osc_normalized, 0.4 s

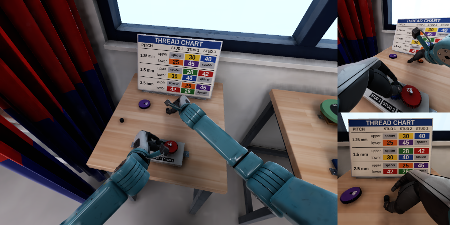R 643 -51 781, 36 55 -76, 83 -55 0, 21, tips 16 21 124, 16 71 125, 6 44 74. L 451 12 812, 34 -56 -76, -85 -53 0, 7, tips 15 -31 124, 15 -62 126, 7 -45 66. Base. Head -4 50. Camera 156 -5 1331, 64 -4 -77, -7 -100 0

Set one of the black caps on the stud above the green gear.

[0.048, 0.063, -0.087, 0.000, 0.000, 0.000, 0.71, 0.001, 0.026, 0.000, 0.002, -0.033, -0.001, 0.000, 0.000, 0.000, 0.065, 0.085, 0.118, 0.000, -0.001, 0.028, 0.68, -0.002, 0.038, 0.000, -0.006, -0.043, 0.000, 0.000, 0.000, 0.012, 0.000, 0.000, 0.000, 0.000, 0.000]
